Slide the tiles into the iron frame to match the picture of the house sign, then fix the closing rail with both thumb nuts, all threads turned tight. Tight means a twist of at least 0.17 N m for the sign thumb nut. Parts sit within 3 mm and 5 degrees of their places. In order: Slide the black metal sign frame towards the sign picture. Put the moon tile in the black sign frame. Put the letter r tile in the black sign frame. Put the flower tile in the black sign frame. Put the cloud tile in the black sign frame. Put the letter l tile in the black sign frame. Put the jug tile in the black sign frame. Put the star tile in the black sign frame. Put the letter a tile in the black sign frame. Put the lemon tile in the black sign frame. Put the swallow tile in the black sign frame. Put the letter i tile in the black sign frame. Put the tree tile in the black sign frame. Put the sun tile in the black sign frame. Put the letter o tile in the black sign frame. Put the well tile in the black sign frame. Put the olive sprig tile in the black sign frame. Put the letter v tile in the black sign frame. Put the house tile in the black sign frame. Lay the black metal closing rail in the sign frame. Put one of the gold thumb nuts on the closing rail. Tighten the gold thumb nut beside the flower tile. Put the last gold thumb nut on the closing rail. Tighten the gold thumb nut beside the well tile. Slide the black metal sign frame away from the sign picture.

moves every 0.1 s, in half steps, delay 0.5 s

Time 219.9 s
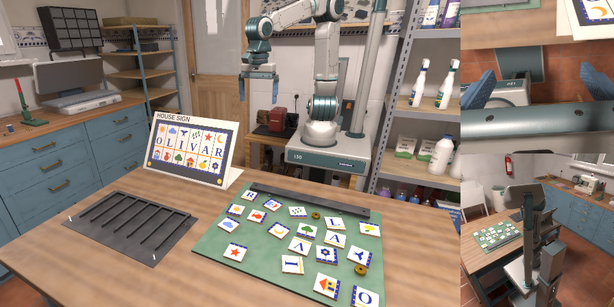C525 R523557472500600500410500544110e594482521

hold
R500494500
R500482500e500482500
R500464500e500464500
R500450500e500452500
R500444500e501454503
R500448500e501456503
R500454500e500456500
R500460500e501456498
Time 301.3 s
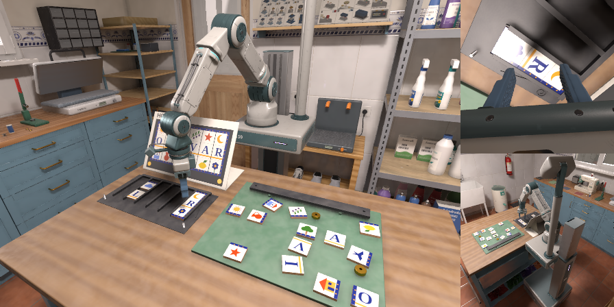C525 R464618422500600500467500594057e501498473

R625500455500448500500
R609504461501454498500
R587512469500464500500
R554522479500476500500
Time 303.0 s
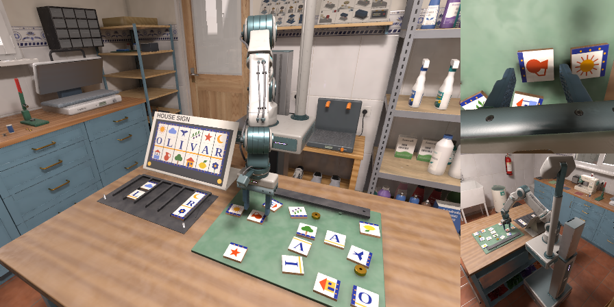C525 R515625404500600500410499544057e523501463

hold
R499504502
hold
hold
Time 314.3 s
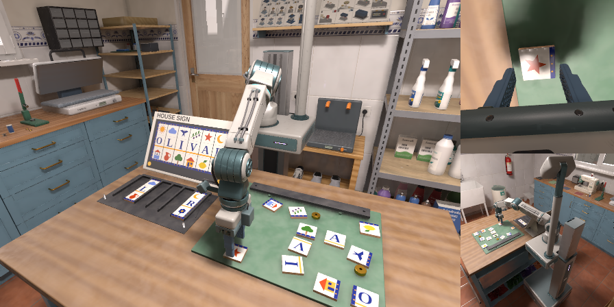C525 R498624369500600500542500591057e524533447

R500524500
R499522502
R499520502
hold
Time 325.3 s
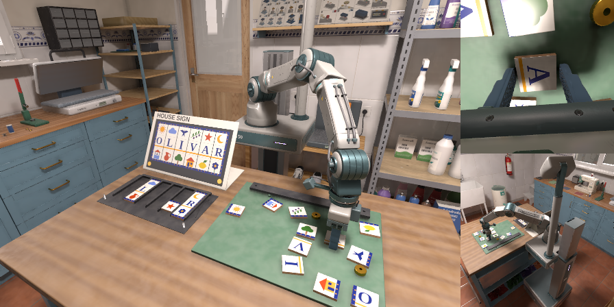C525 R566631378500600500548500588057e564527453

R500500500500500500490
R500500500500500500490
R500500500500500500490
hold
hold
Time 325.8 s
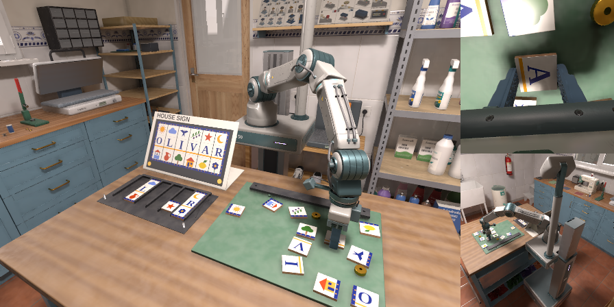C525 R566631378500600500548500588049e564527453

hold
R497490501
R497476501
R493456501
R483438504
R459438511
R428456518
R401480524
R383492527
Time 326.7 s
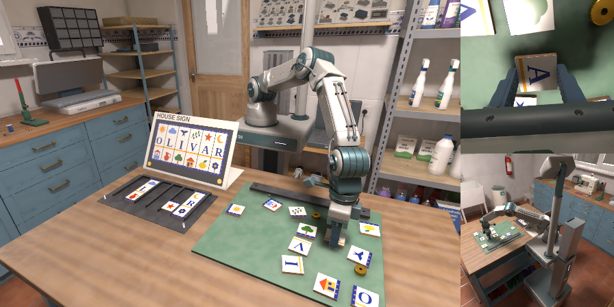C525 R566627378500600500548500588049e564524454

R375498530
R370500532500498500500
R371500533
R371498533
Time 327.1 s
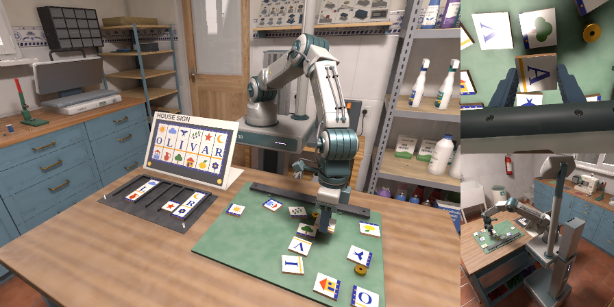C525 R550618382500600500548500588049e558515456

R372498531
R370500530
R370500530
R370500532
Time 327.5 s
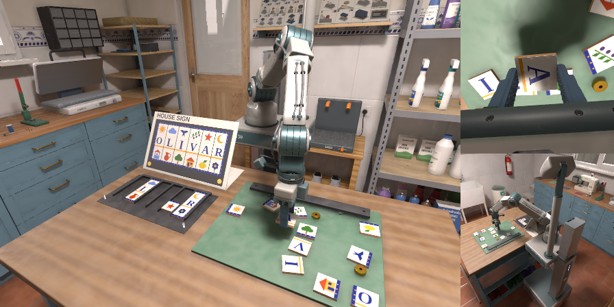C525 R525618388500600500547500588049e545509457

R371500533499498502500
R372500531
R372498531
R372498531
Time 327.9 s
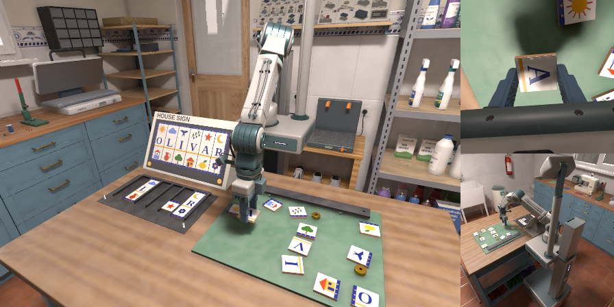C525 R499618394500600500547500588049e530507458

R370500532
R370500530500498500500
R377502531
R389504527
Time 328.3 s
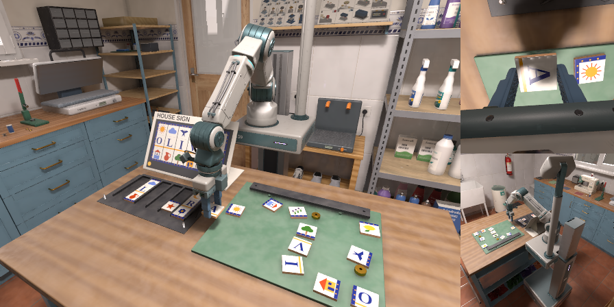C525 R473618400500600500547500589049e516509459

R415516523
R444532514
R471542507
R488540502
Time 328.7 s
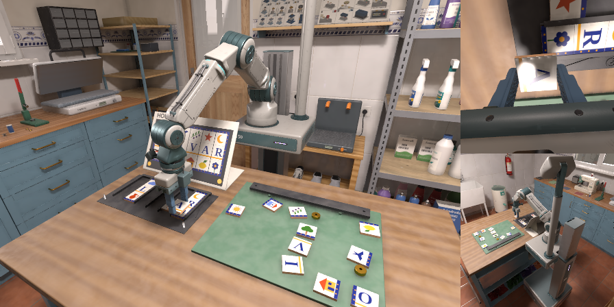C525 R450618405500600500546500589049e500514461

R496530500
R500518500
R502510501
hold
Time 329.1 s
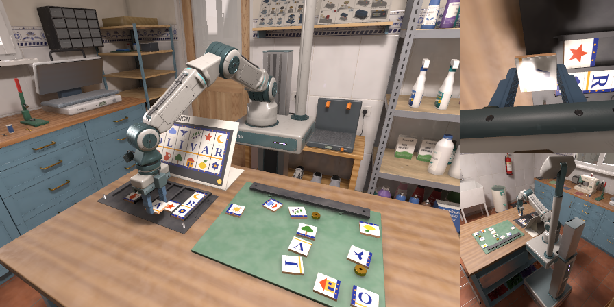C525 R437623408500600500546500589049e492522462

hold
hold
R500508500
R500518500
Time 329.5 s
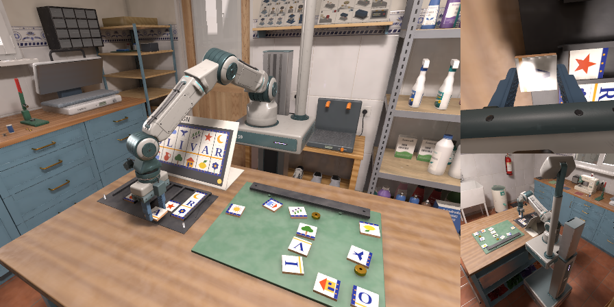C525 R437628408500600500546500589049e491524461

R500526500
R499524502
R503514508
R510506517
R516502528
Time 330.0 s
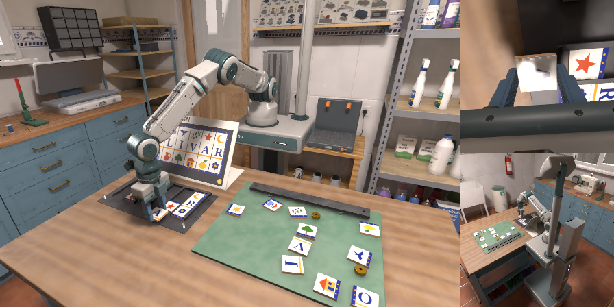C525 R437629408500600500546500589049e491526461

R521502537
R525502549
R527502555
R525502549
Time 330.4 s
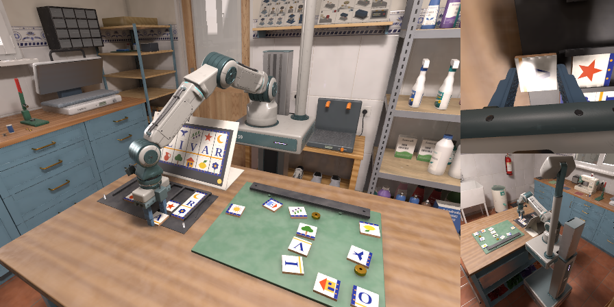C525 R438633409500600500546500589049e490526461

R519502538
R510502522
hold
R501502503
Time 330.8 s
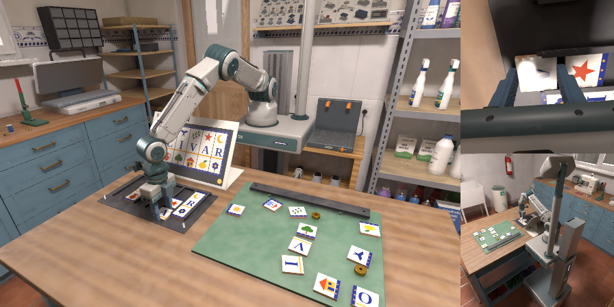C525 R442633418500600500546500589049e493518463

hold
hold
hold
R498502499500500500510
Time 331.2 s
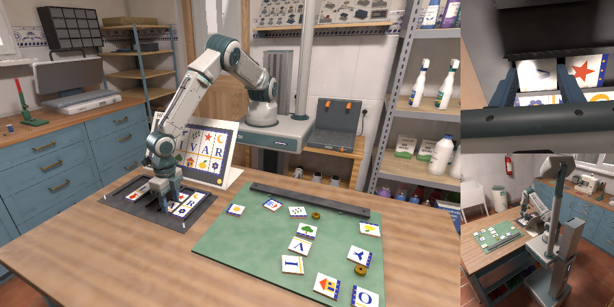C525 R445633423500600500546500589049e493514465

R498502499500500500508
hold
hold
hold
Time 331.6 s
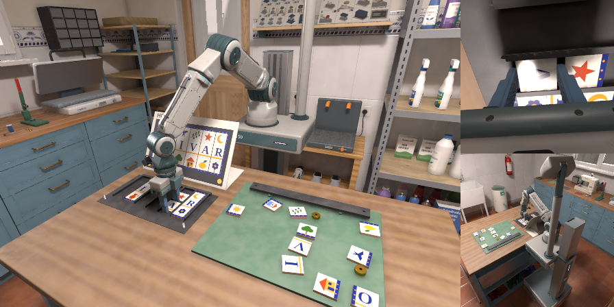C525 R445633423500600500546500589049e494514465

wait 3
R500490500
R500474500
R504454500
R514434497
R534432490500498500500
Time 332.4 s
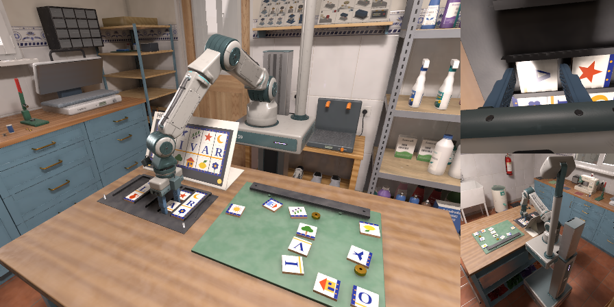C525 R445633423500600500546500589057e493514465

R563448483
R592474478
R614490470500498500500
R626498468
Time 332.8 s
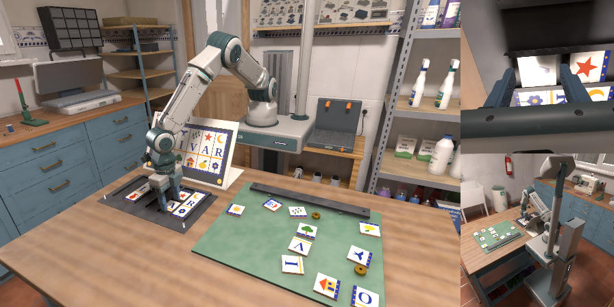C525 R445627423500600500546500589057e496509467

R631500466500498500500
R631500466501498498500
R631500466501498498500
R630500468500498500500
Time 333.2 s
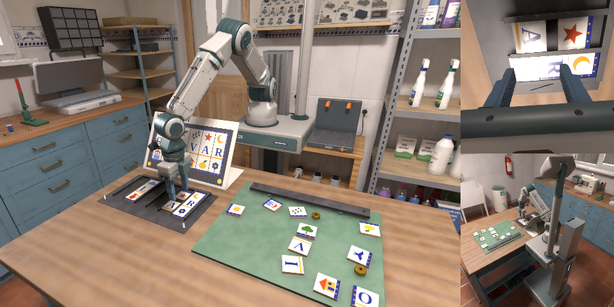C525 R459618420500600500545500589057e507501467

R630500468500496500500
R630498468
R629500467
R630500468500498500500
